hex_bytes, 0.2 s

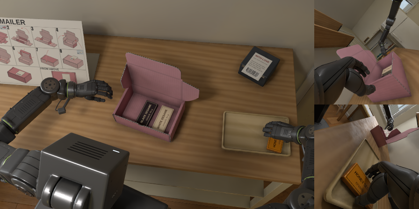R 374 1116 422, 10 95 29, -94 0 33, 59, tips 12 3 105, 18 75 106, 3 75 105, -11 76 102, -23 77 91. L -261 1028 560, 64 77 3, -77 64 -4, 30, tips 13 -18 105, 18 -60 106, 3 -61 105, -11 -61 102, -23 -63 92. Base. Camera 1140, -6 89 45, 100 6 0

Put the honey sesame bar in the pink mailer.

7FA7F880B80080080044F8008008008008008008008008008008008008008008008008008008008008009F7800800800800800800800800800800800800800800800800800800
